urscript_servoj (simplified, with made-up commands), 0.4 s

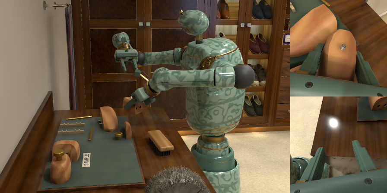R joints 93 22 -57 95 -98 92 -59, 473 45 188, -19 74 -64, 97 25 1, 50. L joints 42 98 -31 118 -73 46 -43, 494 353 96, 56 -52 -65, -68 -73 1, 54. Torso joints 238. Base. Camera 599 1671 499, -12 -96 -27, -99 12 1
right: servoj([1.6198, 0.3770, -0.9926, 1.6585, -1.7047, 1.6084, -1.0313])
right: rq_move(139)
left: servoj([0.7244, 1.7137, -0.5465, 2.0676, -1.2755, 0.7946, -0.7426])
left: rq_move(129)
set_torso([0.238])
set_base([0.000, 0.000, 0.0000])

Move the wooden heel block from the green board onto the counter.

left: servoj([0.7300, 1.4619, -0.4660, 2.1971, -1.5019, 1.0110, -0.7583])
left: rq_move(152)
set_base([0.000, 0.000, 0.0001])
